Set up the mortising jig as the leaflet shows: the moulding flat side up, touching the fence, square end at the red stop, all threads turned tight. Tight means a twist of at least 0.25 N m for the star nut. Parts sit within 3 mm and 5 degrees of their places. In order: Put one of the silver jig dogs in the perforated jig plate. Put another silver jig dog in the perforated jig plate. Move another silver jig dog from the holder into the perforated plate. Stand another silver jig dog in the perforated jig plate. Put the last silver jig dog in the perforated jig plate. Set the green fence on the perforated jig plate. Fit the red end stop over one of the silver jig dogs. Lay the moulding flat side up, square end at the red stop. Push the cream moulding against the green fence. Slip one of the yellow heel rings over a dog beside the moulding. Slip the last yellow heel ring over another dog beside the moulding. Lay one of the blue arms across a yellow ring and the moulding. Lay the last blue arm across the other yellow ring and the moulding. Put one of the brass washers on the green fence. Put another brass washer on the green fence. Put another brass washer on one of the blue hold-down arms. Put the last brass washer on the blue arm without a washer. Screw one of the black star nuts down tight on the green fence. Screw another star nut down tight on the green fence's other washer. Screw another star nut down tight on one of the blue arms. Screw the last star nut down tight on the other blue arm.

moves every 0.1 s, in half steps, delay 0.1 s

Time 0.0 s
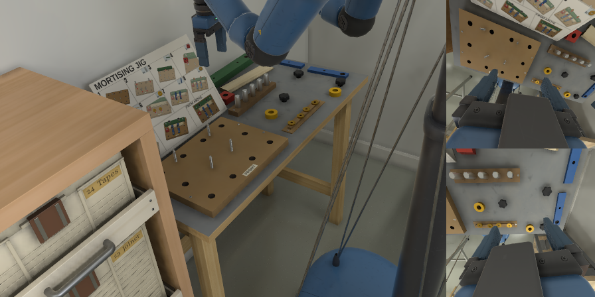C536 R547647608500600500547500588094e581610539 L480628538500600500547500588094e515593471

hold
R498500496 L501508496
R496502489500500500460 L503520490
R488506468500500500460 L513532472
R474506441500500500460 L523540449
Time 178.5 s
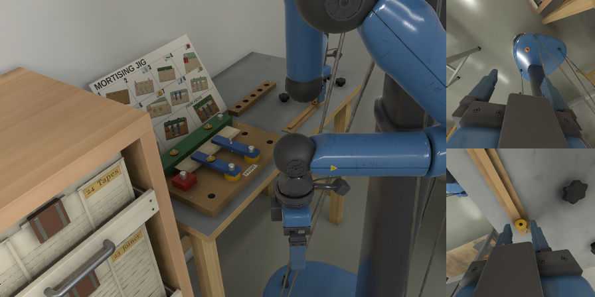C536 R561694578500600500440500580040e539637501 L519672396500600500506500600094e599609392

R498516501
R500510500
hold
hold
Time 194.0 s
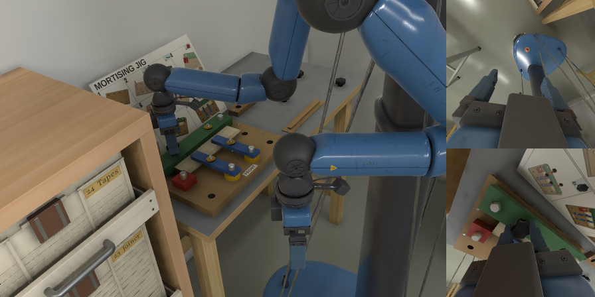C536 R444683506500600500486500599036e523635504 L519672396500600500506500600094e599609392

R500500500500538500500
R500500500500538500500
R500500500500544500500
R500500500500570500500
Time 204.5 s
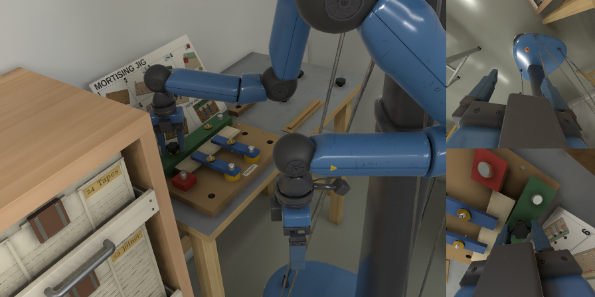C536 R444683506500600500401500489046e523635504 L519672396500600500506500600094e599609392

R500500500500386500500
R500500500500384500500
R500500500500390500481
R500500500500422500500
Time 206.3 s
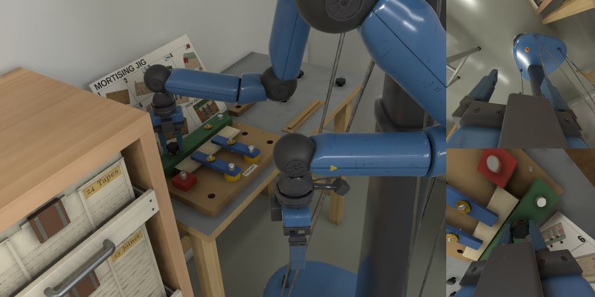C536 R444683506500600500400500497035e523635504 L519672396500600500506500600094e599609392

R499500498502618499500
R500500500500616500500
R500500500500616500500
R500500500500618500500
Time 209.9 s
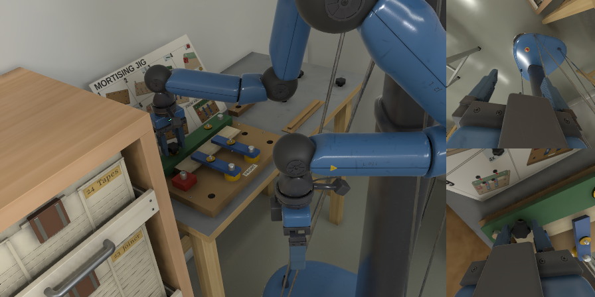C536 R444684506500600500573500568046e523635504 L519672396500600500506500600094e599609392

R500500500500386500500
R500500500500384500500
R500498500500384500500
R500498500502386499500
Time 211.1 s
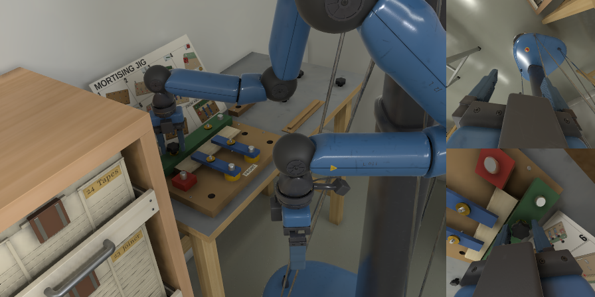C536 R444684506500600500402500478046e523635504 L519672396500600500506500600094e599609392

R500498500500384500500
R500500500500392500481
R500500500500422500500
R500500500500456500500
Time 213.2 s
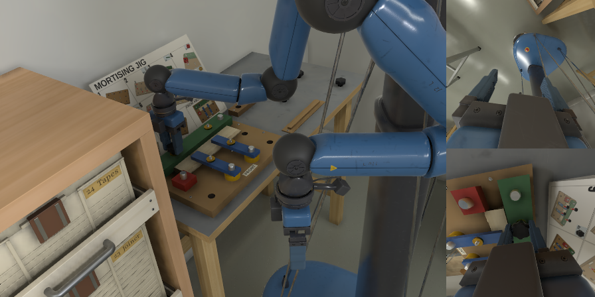C536 R444684506500600500427500568035e523635504 L519672396500600500506500600094e599609392

R500500500502618499500
R500500500502616499500
R500500500500618500500
R500500500500618500500
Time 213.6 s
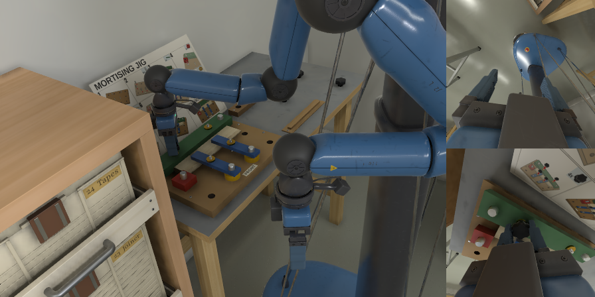C536 R444684506500600500506500600035e523635504 L519672396500600500506500600094e599609392

R500500500500618500500
R500500500500618500500
R500500500500616500500
R500500500500616500500
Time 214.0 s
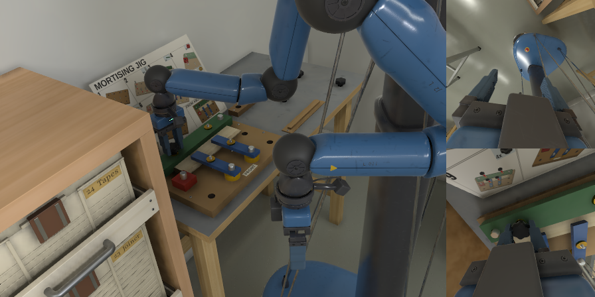C536 R444684506500600500581500558035e523635504 L519672396500600500506500600094e599609392

R500500500500618500500
R500500500500618500500
R500500500500618500500
R500500500500618500500
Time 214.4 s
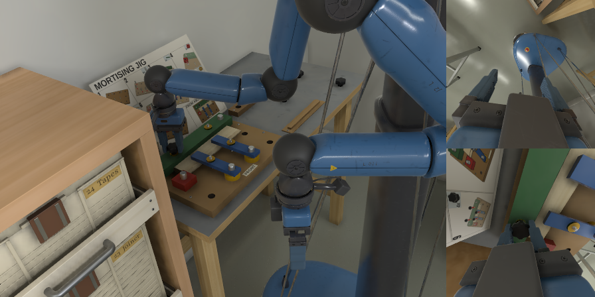C536 R444684506500600500597500474035e523635504 L519672396500600500506500600094e599609392

R500500500500616500500
R500500500500616500500
R500500500500610500511
R500500500500568500500
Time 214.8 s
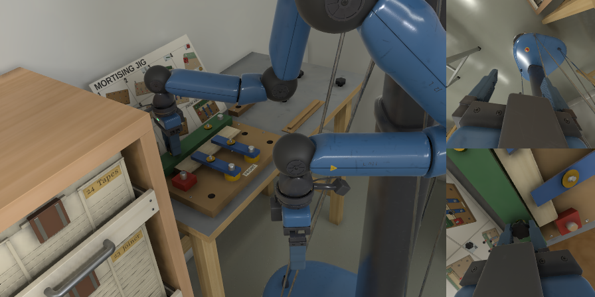C536 R444684506500600500542500409035e523635504 L519672396500600500506500600094e599609392

R500500500500524500500
hold
R500500500500492500500
R500500500500450500500
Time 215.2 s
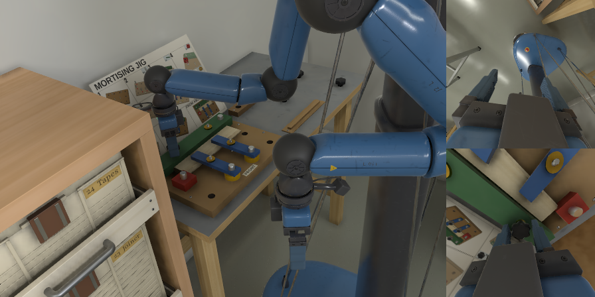C536 R444684506500600500523500403046e523635504 L519672396500600500506500600094e599609392

R500500500500408500500
R502498499500388500500
R502498499500384500500
R500500500500384500500
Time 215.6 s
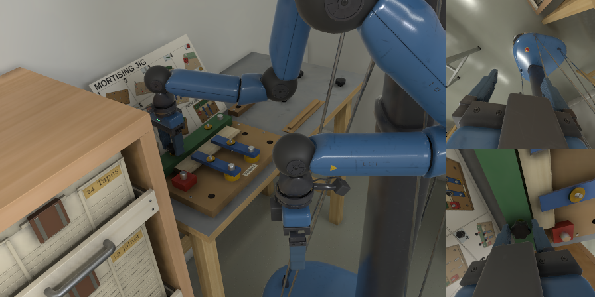C536 R444684506500600500579500439046e523635504 L519672396500600500506500600094e599609392

R500500500500384500500
R500500500500384500500
R500500500500384500500
R500500500500382500500
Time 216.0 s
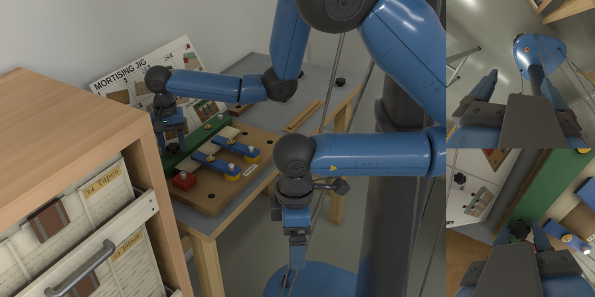C536 R444684506500600500598500522046e523635504 L519672396500600500506500600094e599609392

R500500500500382500500
R500498500500384500500
R500498500500386500500
R500500500500384500500
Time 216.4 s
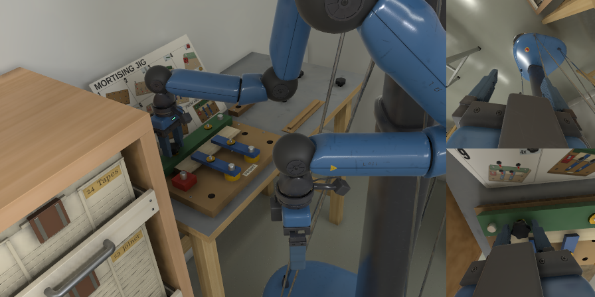C536 R444684506500600500545500589046e523635504 L519672396500600500506500600094e599609392

R500500500502384499500
R500500500502384499500
R500500500500384500500
R500500500500384500500
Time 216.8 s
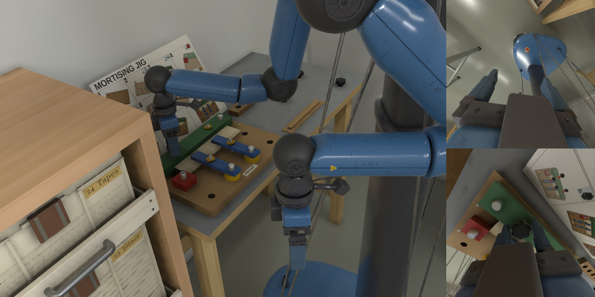C536 R444684506500600500460500592046e523635504 L519672396500600500506500600094e599609392

R500498500500390500481
R500498500500420500500
R500500500500456500500
R500500500500482500500
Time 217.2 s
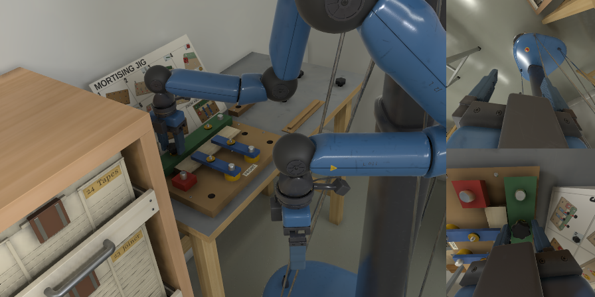C536 R444684506500600500411500545041e523635504 L519672396500600500506500600094e599609392

R500500500500494500500
hold
hold
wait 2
R500500500500542500500
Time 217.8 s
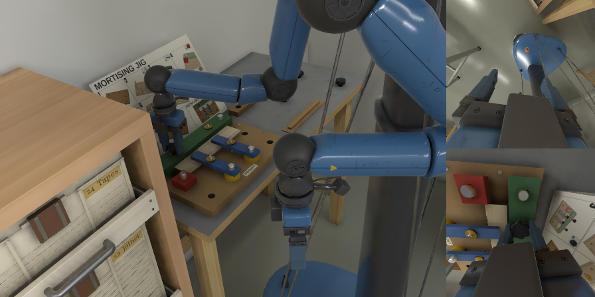C536 R444684506500600500408500540036e523635504 L519672396500600500506500600094e599609392

R500500500500582500500
R500500500500596500500
R500500500500596500500
R500500500500596500500
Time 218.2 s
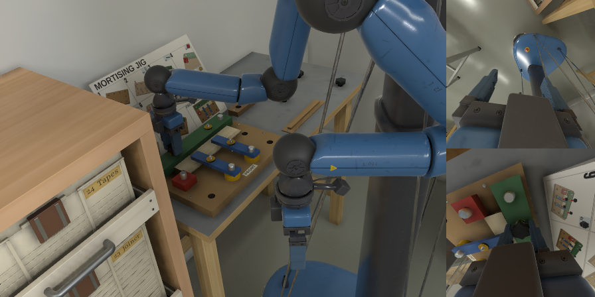C536 R444684506500600500438500578036e523635504 L519672396500600500506500600094e599609392

R500500500500596500500
R500500500500596500500
R500500500500598500500
R500500500500598500500
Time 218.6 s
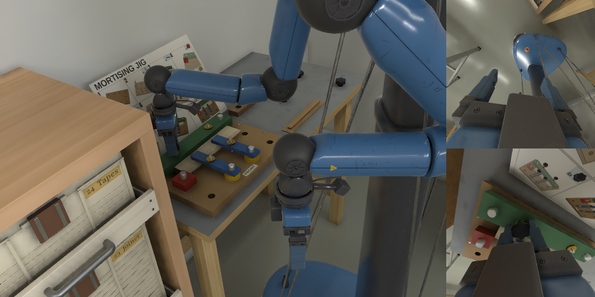C536 R444684506500600500506500600036e523635504 L519672396500600500506500600094e599609392

R500500500500598500500
R500500500500596500500
R500500500500596500500
R500500500500596500500
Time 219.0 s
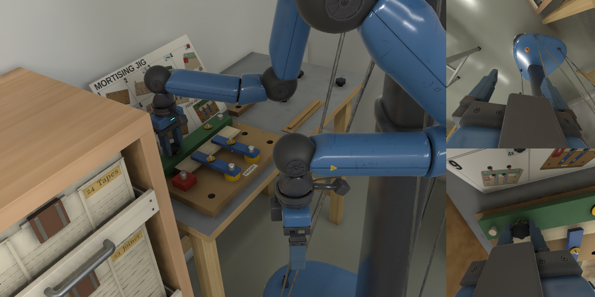C536 R444684506500600500572500570036e523635504 L519672396500600500506500600094e599609392

R500500500500596500500
R499500498500598500500
R499500498500594500500
R500500500500572500500
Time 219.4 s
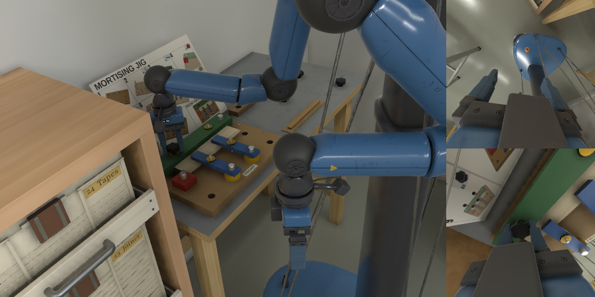C536 R444684506500600500600500505037e523635504 L519672396500600500506500600094e599609392

R500500500500548500500
R500500500500496500500
hold
hold
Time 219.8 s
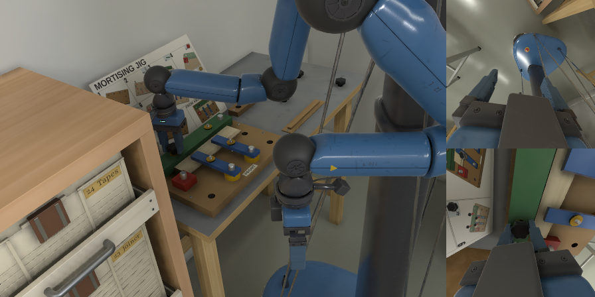C536 R444684506500600500597500475036e523635504 L519672396500600500506500600094e599609392

hold
hold
R500500500500512500500
R500500500500528500500
R500500500500536500500
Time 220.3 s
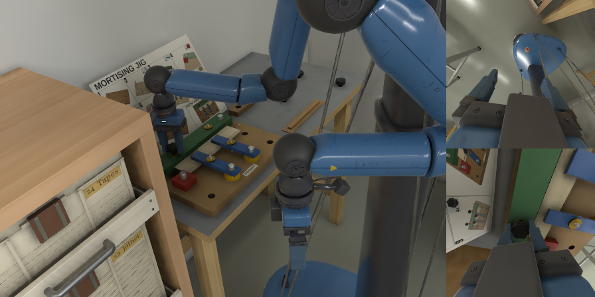C536 R444684506500600500597500475036e523635504 L519672396500600500506500600094e599609392

R500500500500536500500
R500500500500530500500
R500500500500524500500
R500500500500518500500
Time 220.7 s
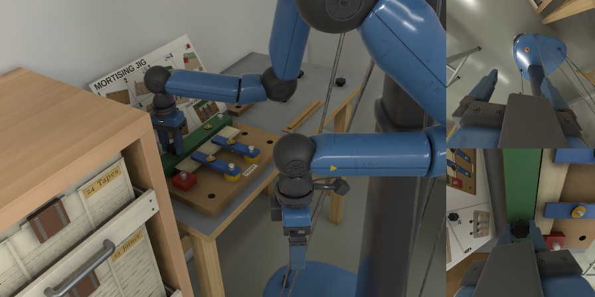C536 R444684506500600500589500454037e523635504 L519672396500600500506500600094e599609392

R500500500500514500500
hold
hold
R500500500500502500512
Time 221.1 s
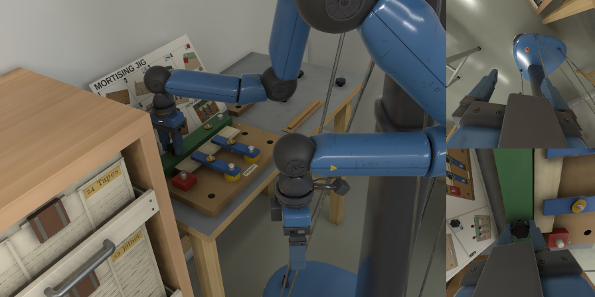C536 R444684506500600500584500446036e523635504 L519672396500600500506500600094e599609392

hold
hold
hold
hold
hold
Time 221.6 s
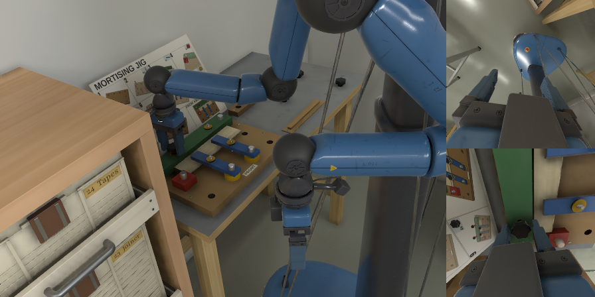C536 R444684506500600500584500446048e523635504 L519672396500600500506500600094e599609392

R500496500
R501478502
R501460502500500500504
R504456505500496500500
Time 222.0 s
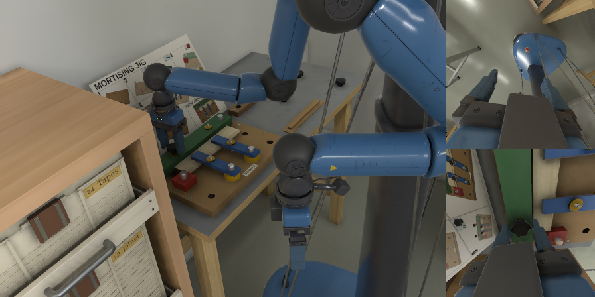C536 R444681506500600500584500446048e523635504 L519672396500600500506500600094e599609392

R511464510500488500500
R528474529500474500500
R549484550500458500500
R566492569500448500500
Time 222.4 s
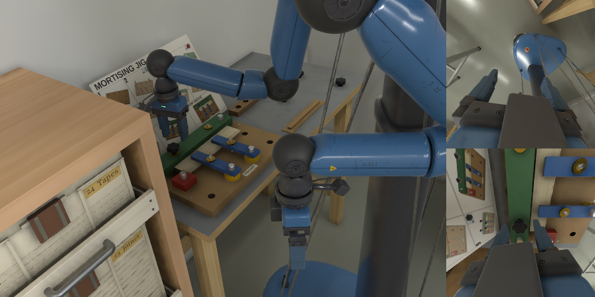C536 R448674511500600500591500459052e524635504 L519672396500600500506500600094e599609392

R577498582500442500500
R582502588500440500500
R582506588502440499500
R580510589502440499500
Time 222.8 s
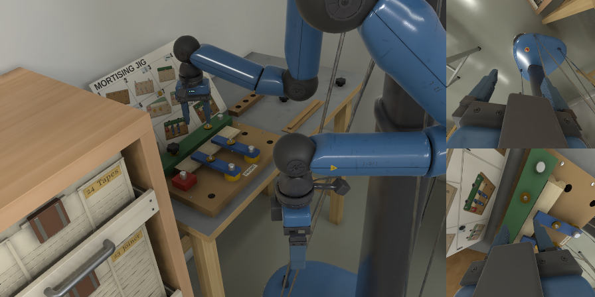C536 R465674529499600499600501501052e537637504 L519672396500600500506500600094e599609392

R579512592502440499500
R581516591502440499500
R583518590502440499500
R583520592502440499500
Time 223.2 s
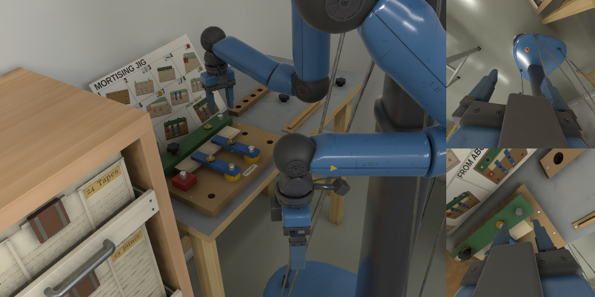C536 R483676548499600499589501545052e544637501 L519672396500600500506500600094e599609392

R583522592504440498500
R584524589504440498500
R585524586502440499500
R589524585501440497500
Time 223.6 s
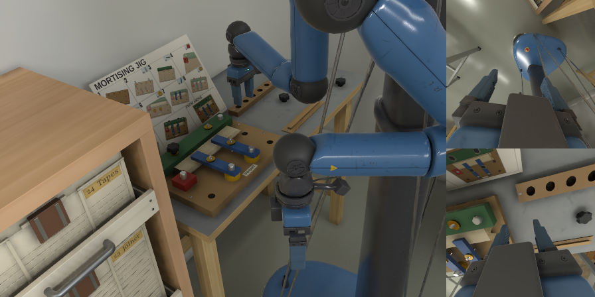C536 R501681567499600499560501580052e542637500 L519672396500600500506500600094e599609392

R591524584502440499500
R593524579502440499500
R591522575504440498500
R582520564503444497500
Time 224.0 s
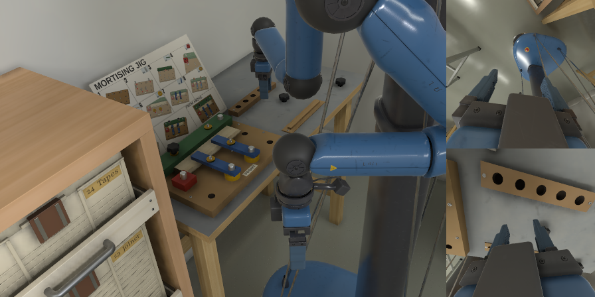C536 R521686584499600499519501598052e539637506 L519672396500600500506500600094e599609392

R569518550501450497500
R545516530502466499500
R521512517502482499500
R508506507
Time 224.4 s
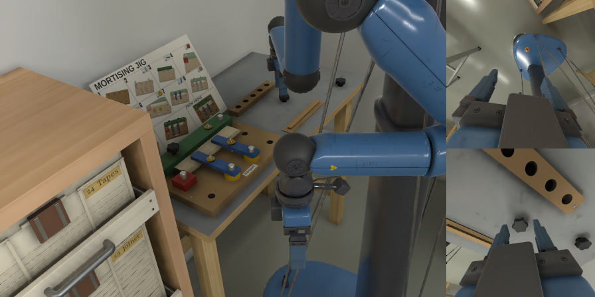C536 R533690593499600500488500599052e539636513 L519672396500600500506500600094e599609392

hold
hold
R504510494
R508522490
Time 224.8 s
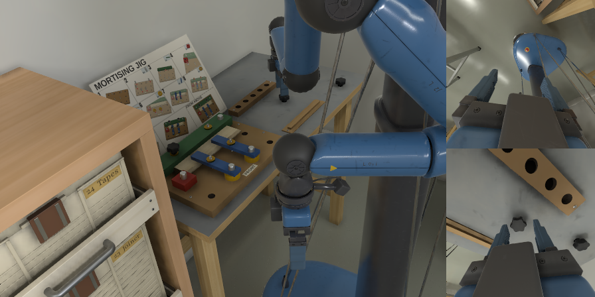C536 R534691594500600500486500599052e539636514 L519672396500600500506500600094e599609392

R507526492
R503526497
R500524500
R500518500
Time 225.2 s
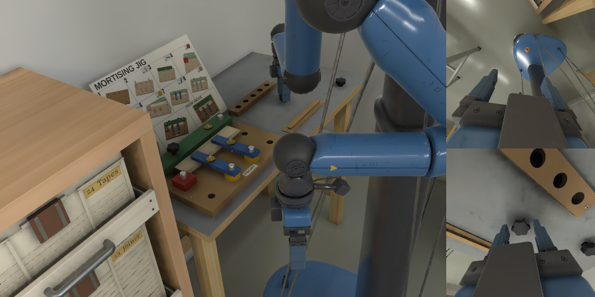C536 R535697592500600500486500599052e539636513 L519672396500600500506500600094e599609392

hold
R500502500
R500500500500500500475
hold
hold
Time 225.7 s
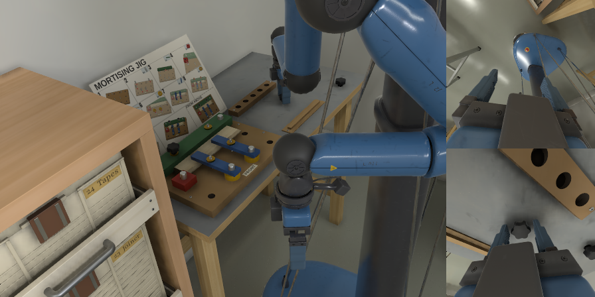C536 R535699592500600500486500599052e539636513 L519672396500600500506500600094e599609392

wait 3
R500500500
hold
hold
R500492500
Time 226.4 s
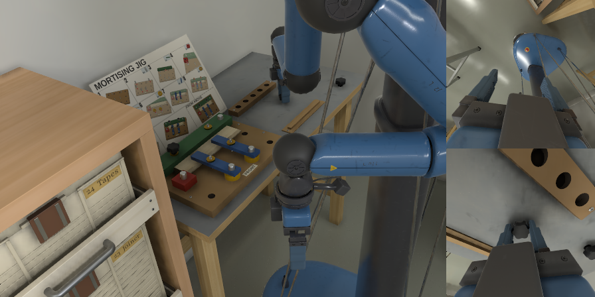C536 R535699592500600500486500599036e539636513 L519672396500600500506500600094e599609392

R498482501
R494474496500494500500
R488470488500484500500
R468466473500462500500
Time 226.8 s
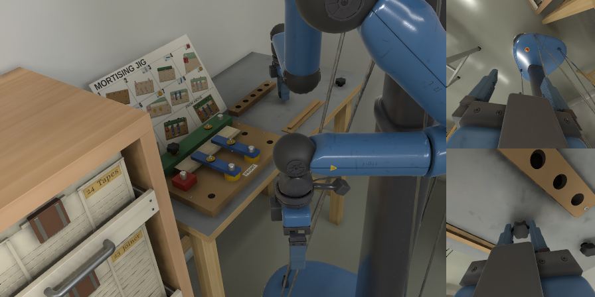C536 R535695592500600500484500599036e539636512 L519672396500600500506500600094e599609392

R447464456500440500500
R426462439500426500500
R412462428498418501500
R408464423498416501500
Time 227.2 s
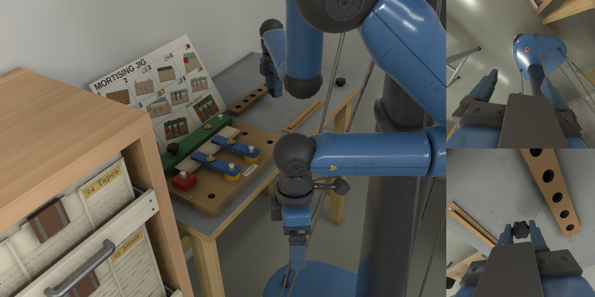C536 R524687583500600501447500584036e540637505 L519672396500600500506500600094e599609392

R408466423498416501500
R406468424498414501500
R406472424498416501500
R406478424498416501500
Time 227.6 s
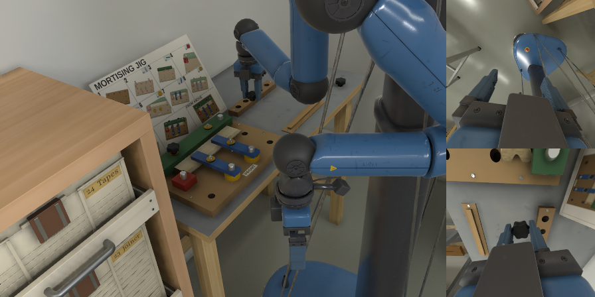C536 R503680567501600501406501535036e543636499 L519672396500600500506500600094e599609392

R405484422498416501500
R406492424499416503500
R410500427497416503500
R420508435496422502500
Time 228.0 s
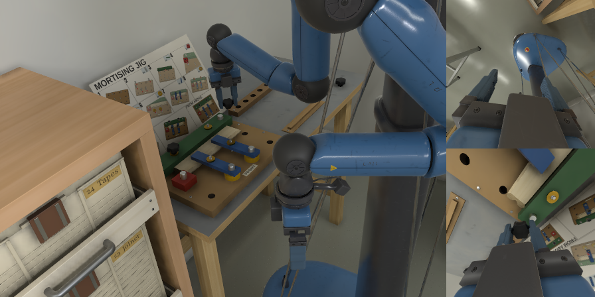C536 R483676550501600501404501472036e543637500 L519672396500600500506500600094e599609392

R435512448498432501500
R456512467498454501500
R477510484498476501500
R493506494500490500500
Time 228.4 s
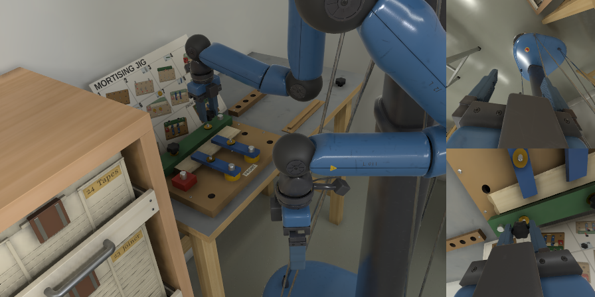C536 R469678538500600500429500430036e539637504 L519672396500600500506500600094e599609392

hold
R500500500
hold
hold
R498504501
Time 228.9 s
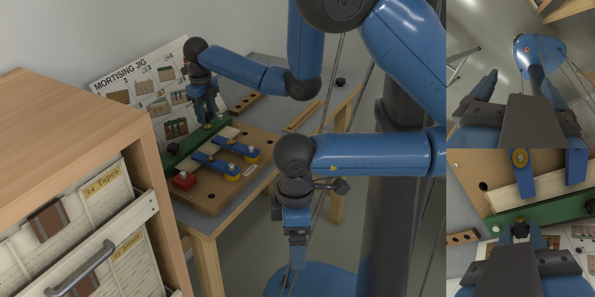C536 R469679537500600500432500427036e539637504 L519672396500600500506500600094e599609392

R498510501
R500510500
R500510500
R500510500
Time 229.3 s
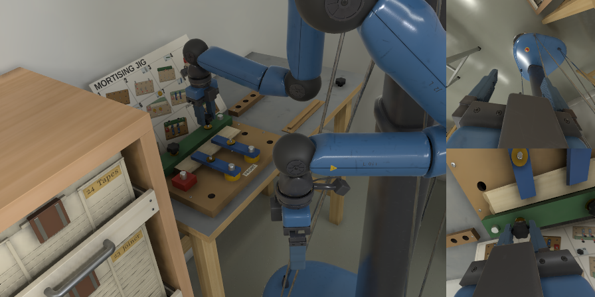C536 R468681538501600500432500427036e539637504 L519672396500600500506500600094e599609392

R500510500
hold
hold
hold
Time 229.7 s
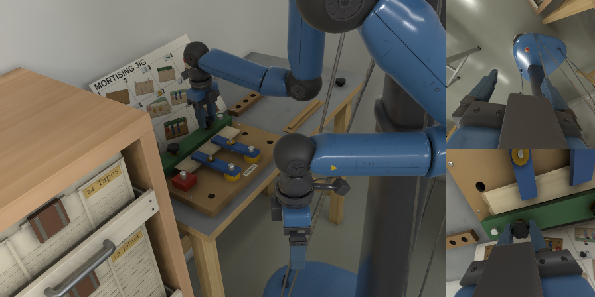C536 R468683538501600500432500427036e539637504 L519672396500600500506500600094e599609392

R499500498501548502500
R499500498501596502500
R499500498500616500500
R497500499498616501500
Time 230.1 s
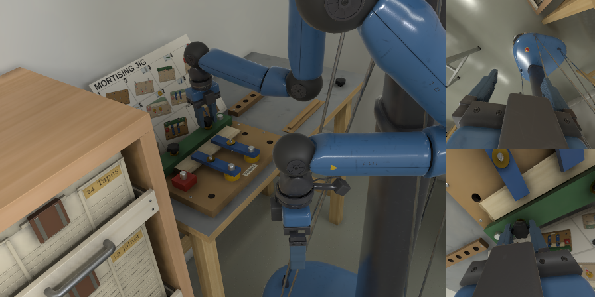C536 R468683538500600500411500455036e540637503 L519672396500600500506500600094e599609392

R497500499501618502500
R497500499500618500500
R497500499498618501500
R498500501501618502500
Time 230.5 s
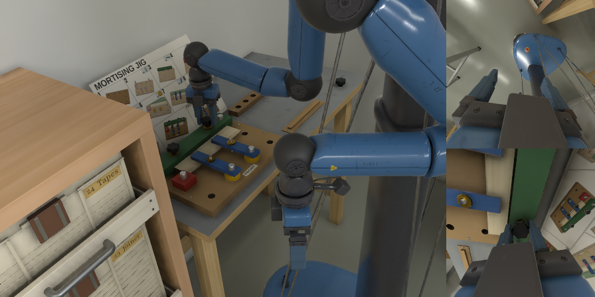C536 R468683538501600500408500540036e539637504 L519672396500600500506500600094e599609392

R498500501501618502500
R498500501500612500500
R500500500500584500500
R500500500501554502500
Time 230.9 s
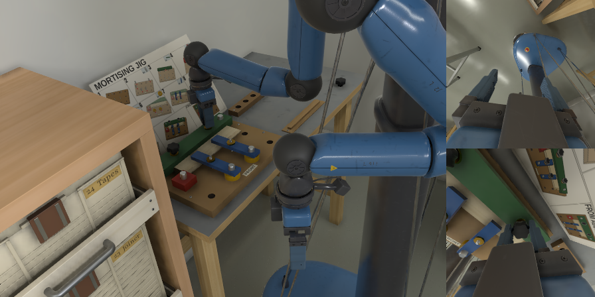C536 R468683538501600500471500596036e539637504 L519672396500600500506500600094e599609392

R500500500501540502500
R500500500500538500500
R500500500500540500500
R500500500500544500500
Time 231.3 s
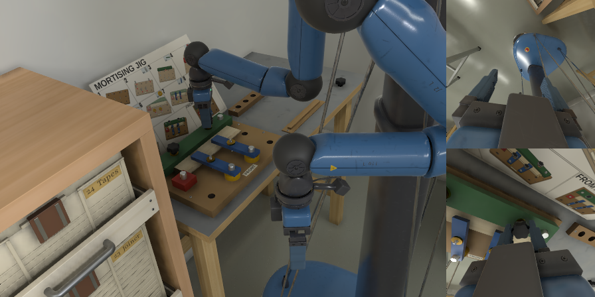C536 R468683538500600500507500600036e539637503 L519672396500600500506500600094e599609392

R500500500500570500500
R500500500500600500500
R500500500500614500500
R500500500500616500500
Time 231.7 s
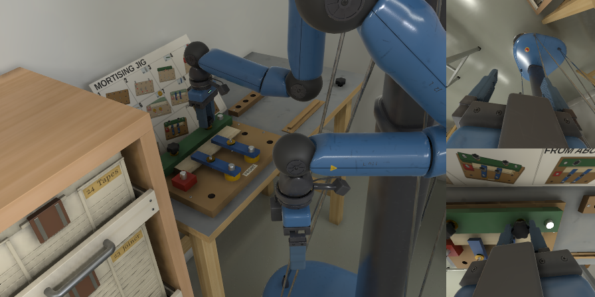C536 R468683538500600500557500582036e539637503 L519672396500600500506500600094e599609392

R500500500500616500500
R500500500500616500500
R500500500500616500500
R500500500500616500500
